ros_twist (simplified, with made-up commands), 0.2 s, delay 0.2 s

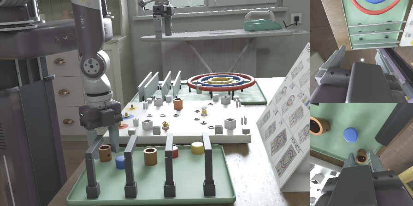R 296 -181 31, 1 -1 -100, -53 -85 0, 46. L 173 529 252, 0 0 -100, 0 -100 0, 94. Base. Camera 767 -855 383, -41 87 -28, 91 41 -7

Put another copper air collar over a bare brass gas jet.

right_twist: {linear: {x: -0.001, y: 0.000, z: 0.002}, angular: {x: 0.00, y: 0.00, z: -0.03}}
right_gripper: {position: 0.000}
left_twist: {linear: {x: 0.000, y: 0.000, z: 0.000}, angular: {x: 0.00, y: 0.00, z: 0.00}}
left_gripper: {position: 0.094}
cmd_vel: {linear: {x: 0.000, y: 0.000}, angular: {z: 0.00}}
